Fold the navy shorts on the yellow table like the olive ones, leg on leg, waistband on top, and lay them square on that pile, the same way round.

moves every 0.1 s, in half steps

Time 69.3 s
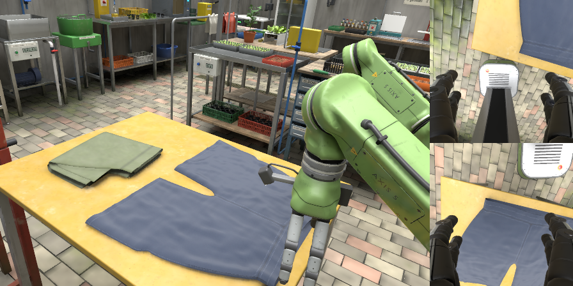C527 R587604441500600500468500405126t518426647i518574647m482574647r482426647e625568379 L543604353500600500532500595126t518574647i518426647m482426647r482574647e586565294

R500498498 L500498498
B499498500
B497492501
L504500499 B494484502
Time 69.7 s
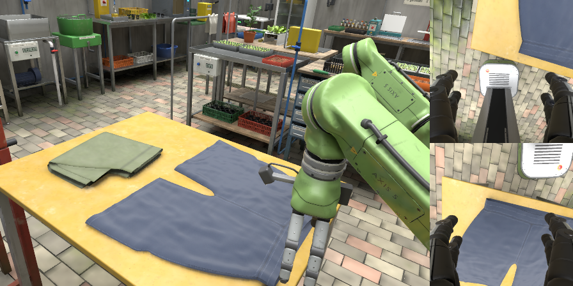C527 R587604442500600500468501405126t518426647i518574647m482574647r482426647e626567381 L544604354500600500532500595126t518574647i518426647m482426647r482574647e587565295

B491476504
R509502506 B489468504
B486461505
B484456506
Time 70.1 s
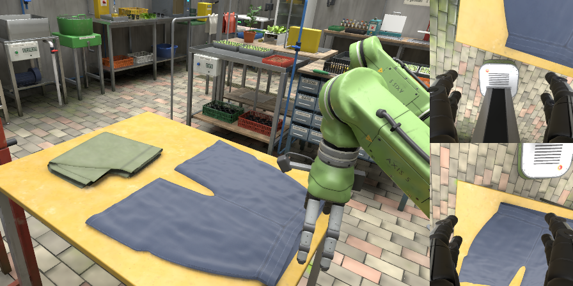C527 R595604452500600500469500405126t518426647i518574647m482574647r482426647e634567391 L552604364500600500531500595126t518574647i518426647m482426647r482574647e596565305

B482451507
B481447507
B480444508
B479442508
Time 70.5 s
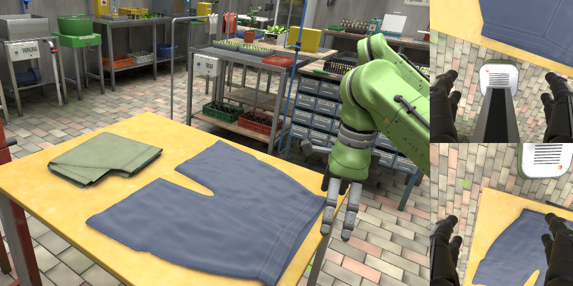C527 R609604473500600500472500404126t518426647i518574647m482574647r482426647e647567411 L568604384500600500528500596126t518574647i518426647m482426647r482574647e612565324

B478440508
B478440508
B479441508
B480444508
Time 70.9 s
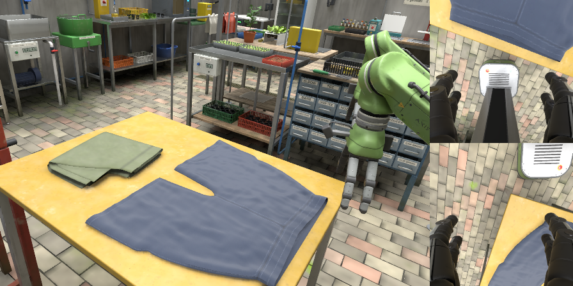C527 R623605495500600500474500403126t518426647i518574647m482574647r482426647e662567433 L585604405500600500526500597126t518574647i518426647m482426647r482574647e629565345

B481447507
B482451507
B484456506
B486462505
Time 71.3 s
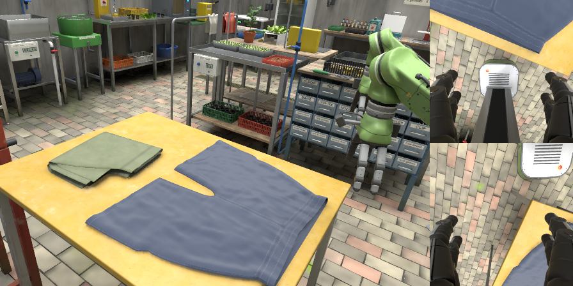C527 R633605512500600500476500403126t518426647i518574647m482574647r482426647e674567452 L597604421500600500524500597126t518574647i518426647m482426647r482574647e643565363

B489468504
B491475504
B494483503
B497492501
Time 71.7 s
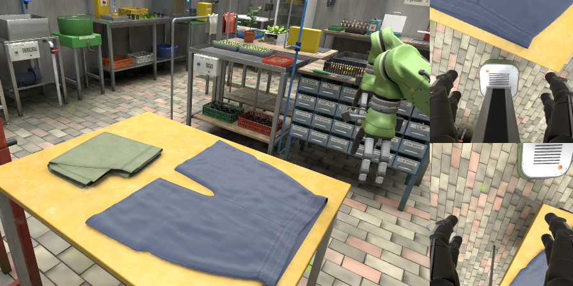C527 R637605521500600500477500403126t518426647i518574647m482574647r482426647e681567462 L602604429500600500523500597126t518574647i518426647m482426647r482574647e650565373

B499497501
B498496504
B497490510
B496483515
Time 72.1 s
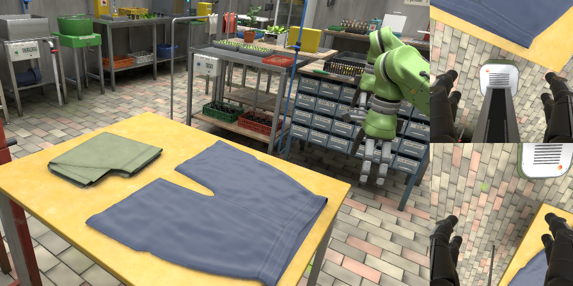C527 R636604520500600501479501402126t518426647i518574647m482574647r482426647e681567464 L602604428500600500521499598126t518574647i518426647m482426647r482574647e652565375

B494477519
B493472524
B492467529
B491463533
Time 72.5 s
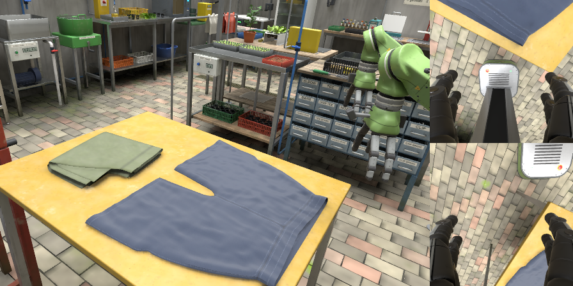C527 R633604529500600500487500401126t518426647i518574647m482574647r482426647e682567474 L607604434500600500513500599126t518574647i518426647m482426647r482574647e659565382

B490459537
B489455541
B488451544
B488447547
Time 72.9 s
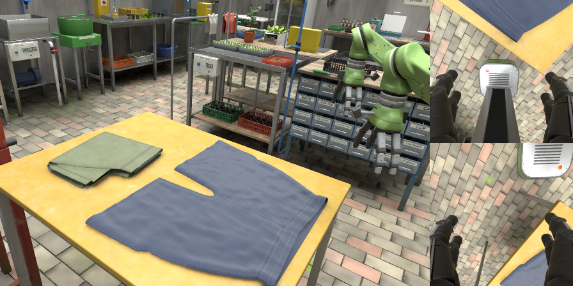C527 R626604538500600500499500400126t518426647i518574647m482574647r482426647e682567490 L613604441500600500501500600126t518574647i518426647m482426647r482574647e671565396

B487444549
B487442551
B486439554
B486438555
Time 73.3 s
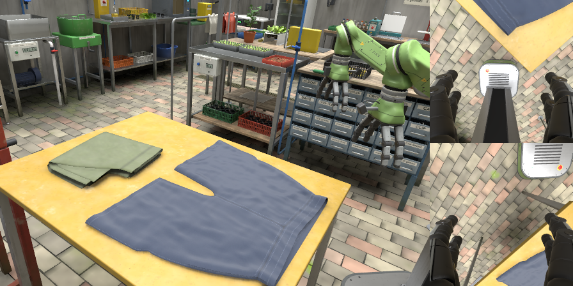C527 R616604550500600500515500401126t518426647i518574647m482574647r482426647e679567510 L618604452500600500484500599126t518574647i518426647m482426647r482574647e683565417

B486437555
B486437556
B486437556
B486438556
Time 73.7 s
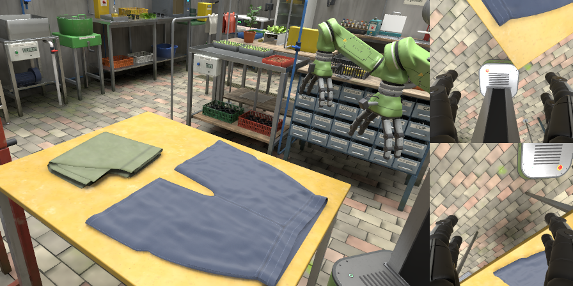C527 R603604561500600500532500405126t518426647i518574647m482574647r482426647e672567532 L622604464500600500468500595126t518574647i518426647m482426647r482574647e692565440

B487439555
B487441553
B487442551
B487445548
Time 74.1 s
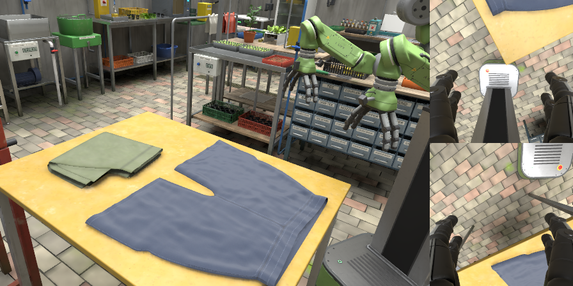C527 R591604567500600500545500411126t518426647i518574647m482574647r482426647e662567551 L624604475500600500455500589126t518574647i518426647m482426647r482574647e696565464

B488448546
B488451543
B489455540
B490460536
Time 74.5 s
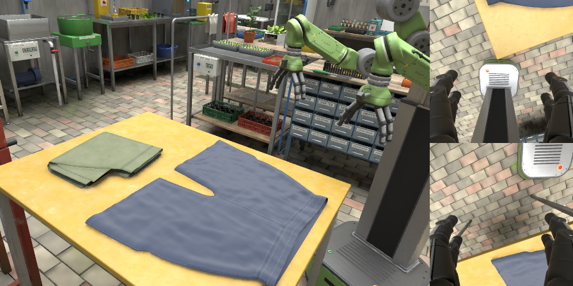C527 R578605573500600500558500419126t518426647i518574647m482574647r482426647e652567566 L624604486500600500442500581126t518574647i518426647m482426647r482574647e698565484

B492465532
B492469528
B493474523
B495479518
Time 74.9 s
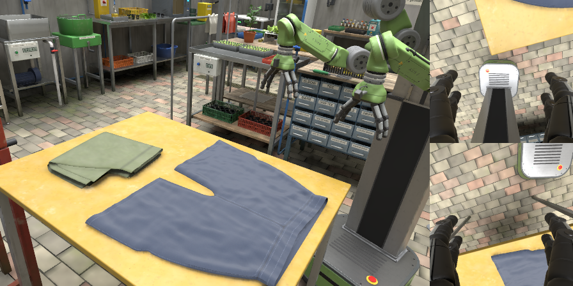C527 R571605574500600500564500423126t518426647i518574647m482574647r482426647e644567574 L623604491500600500436500577126t518574647i518426647m482426647r482574647e697565497

B496485513
B497491509
B499496504
hold
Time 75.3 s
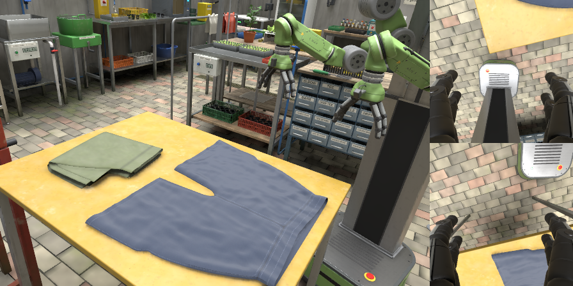C527 R569604575500600500566500425126t518426647i518574647m482574647r482426647e641567577 L623604493500600500434500575126t518574647i518426647m482426647r482574647e696565501

hold
hold
hold
hold
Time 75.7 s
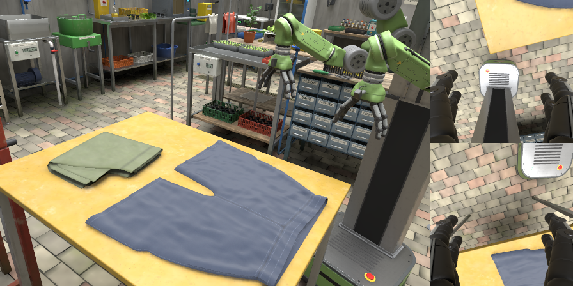C527 R569604575500600500566500425126t518426647i518574647m482574647r482426647e641567577 L623604493500600500434500575126t518574647i518426647m482426647r482574647e696565501

hold
hold
hold
hold
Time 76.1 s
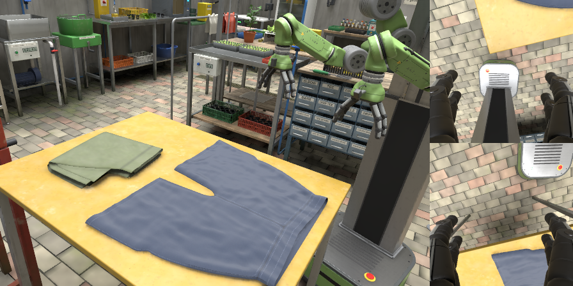C527 R569604575500600500566500425126t518426647i518574647m482574647r482426647e641567577 L623604493500600500434500575126t518574647i518426647m482426647r482574647e696565501

B501496502
B503488506
B506479510
B509470514
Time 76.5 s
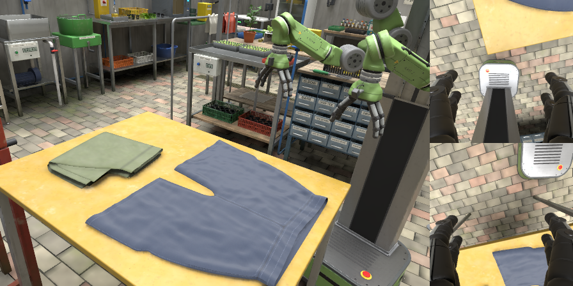C527 R564604575499600500568501426126t518426647i518574647m482574647r482426647e637568579 L620604494500600500432499574126t518574647i518426647m482426647r482574647e693565503

B511462518
B513455521
B515451523
B516447525
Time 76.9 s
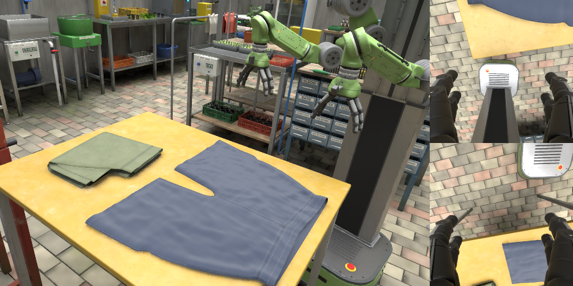C527 R543604578500600500572500431126t518426647i518574647m482574647r482426647e618568585 L605604501500600500428500569126t518574647i518426647m482426647r482574647e679565513

B517444527
B517443528
B517443528
B517445527
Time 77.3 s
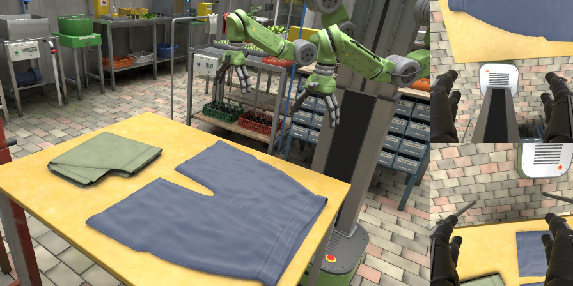C527 R519605578500600500578500438126t518426647i518574647m482574647r482426647e594567592 L587604507500600500422500562126t518574647i518426647m482426647r482574647e660565525

B516448525
B514453522
B512459520
B510466517
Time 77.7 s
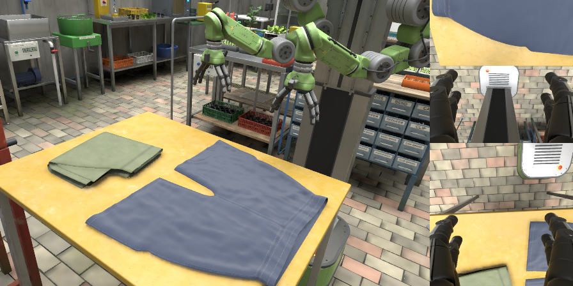C527 R500605576500600500582500443126t518426647i518574647m482574647r482426647e572567595 L572604510500600500418500557126t518574647i518426647m482426647r482574647e643565534

B508473513
B505482508
B503491504
B504495501
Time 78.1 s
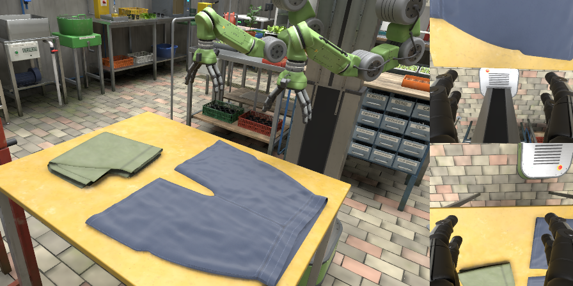C527 R493605576500600500583500445126t518426647i518574647m482574647r482426647e564567597 L567604511500600500417500555126t518574647i518426647m482426647r482574647e637565537

B511489500
B522478500
B531468500
B537462500
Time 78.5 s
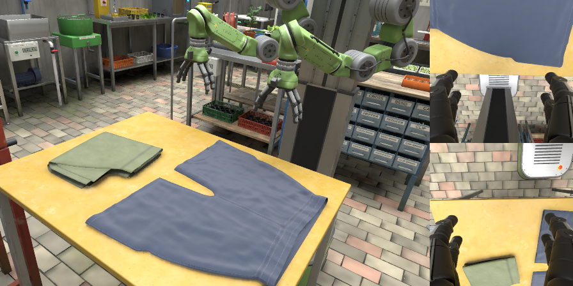C527 R485603573499600500583501445126t518426647i518574647m482574647r482426647e552568594 L559604509499600500417499555126t518574647i518426647m482426647r482574647e624565535

B539460500
B537463500
B531469500
B522478500
